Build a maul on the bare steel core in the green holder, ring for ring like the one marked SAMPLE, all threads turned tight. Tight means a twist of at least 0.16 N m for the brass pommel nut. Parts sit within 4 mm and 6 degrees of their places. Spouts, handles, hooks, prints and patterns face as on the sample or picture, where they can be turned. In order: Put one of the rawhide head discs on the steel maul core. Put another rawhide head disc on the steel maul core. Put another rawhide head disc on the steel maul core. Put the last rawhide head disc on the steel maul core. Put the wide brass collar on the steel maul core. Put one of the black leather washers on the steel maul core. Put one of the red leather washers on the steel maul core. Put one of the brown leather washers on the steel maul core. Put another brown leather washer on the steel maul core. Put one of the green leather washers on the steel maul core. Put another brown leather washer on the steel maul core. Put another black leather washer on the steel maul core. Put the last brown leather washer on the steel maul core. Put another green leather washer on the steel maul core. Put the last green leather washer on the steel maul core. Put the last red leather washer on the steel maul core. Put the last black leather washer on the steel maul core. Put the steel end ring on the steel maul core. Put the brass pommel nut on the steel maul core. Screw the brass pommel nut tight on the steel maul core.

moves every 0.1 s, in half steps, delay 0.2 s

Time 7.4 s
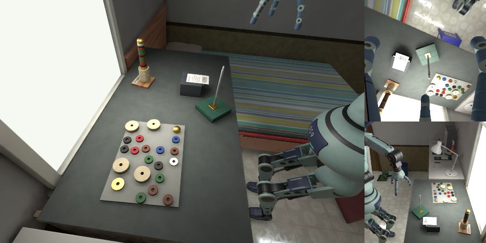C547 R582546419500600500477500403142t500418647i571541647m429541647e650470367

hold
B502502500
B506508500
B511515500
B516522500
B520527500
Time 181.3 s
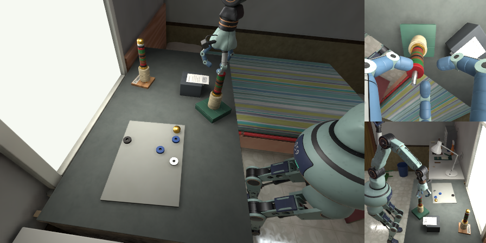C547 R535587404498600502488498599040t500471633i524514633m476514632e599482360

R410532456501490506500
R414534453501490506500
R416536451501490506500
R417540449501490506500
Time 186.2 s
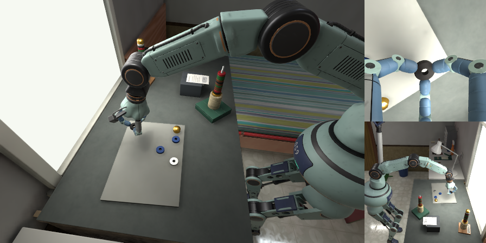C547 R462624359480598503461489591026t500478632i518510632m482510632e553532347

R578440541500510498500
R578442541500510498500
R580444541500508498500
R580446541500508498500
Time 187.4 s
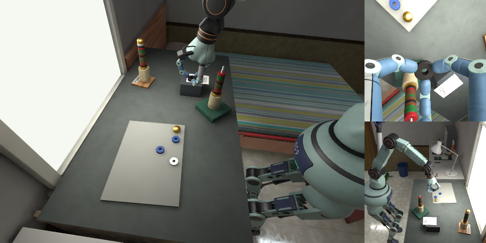C547 R515588387481598506480490598026t500478632i518510632m482510632e594483354

R586474545502508498500
R582480543500508498500
R569490536500508498500
R553498528
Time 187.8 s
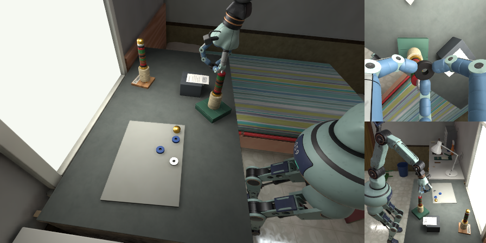C547 R534581398482598508486490599026t500478632i518510632m482510632e607476353

R527502516500502500500
R508500505500502500500
hold
hold
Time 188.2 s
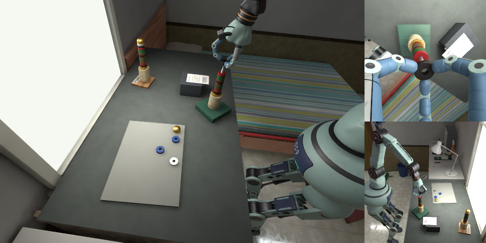C547 R544581403482598508489490599026t500478632i518510632m482510632e613474352

R498508500504500504500
R498514502507500507500
R500514500
R500512500502500502500
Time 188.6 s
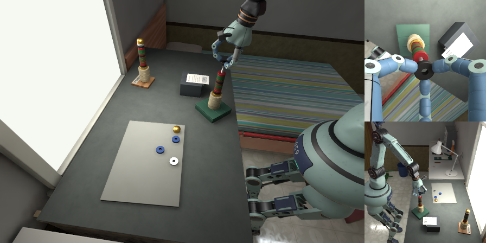C547 R544582403480598510490488599026t500478632i518510632m482510632e613474351

R500514500
R500516500
R500522500
R500526500
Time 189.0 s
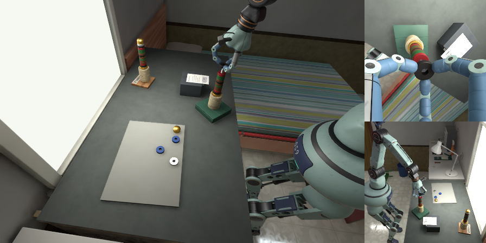C547 R544585403479597512490486599026t500478632i518510632m482510632e613474352

R500526500
R500522500
R500512500i491493494
Rt500504498i495495497m506497497
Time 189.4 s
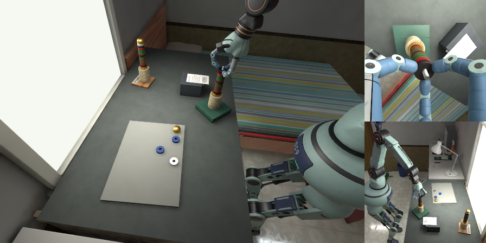C547 R544590403479597511490486599026t500478632i518510632m482510632e610475353

Ri493495496m507496496
Rt500505497
Rt500504498i494496497m505497497
Rt500501499i498499499m502499499
R500500500t500499500i501500500m499501500
